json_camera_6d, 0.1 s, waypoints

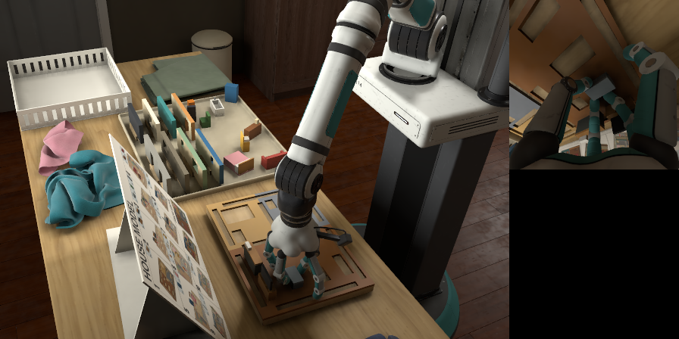R 79 211 1094, 0 79 61, -94 20 -27, 28, tips 0 -19 150, 72 -23 146, 14 20 148, -13 20 149, -73 -24 147. Base. Camera 867, 3 -80 -60
{"arm": {"position": [0.079, 0.211, 1.094], "rotation": [0.337, 0.580, -0.742, -0.942, 0.205, -0.267], "gripper": 0.028, "thumb": [0.000, -0.019, 0.150], "index": [0.072, -0.023, 0.146], "middle": [0.014, 0.020, 0.148], "ring": [-0.013, 0.020, 0.149], "little": [-0.073, -0.024, 0.147]}, "base": [0.000, 0.000, 0.000]}

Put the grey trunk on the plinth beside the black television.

{"arm": {"position": [0.079, 0.206, 1.091], "rotation": [0.341, 0.582, -0.738, -0.940, 0.208, -0.271], "gripper": 0.033, "thumb": [0.000, -0.023, 0.149], "index": [0.082, -0.026, 0.145], "middle": [0.016, 0.022, 0.147], "ring": [-0.015, 0.022, 0.148], "little": [-0.084, -0.028, 0.144]}, "base": [0.000, 0.001, -0.001]}
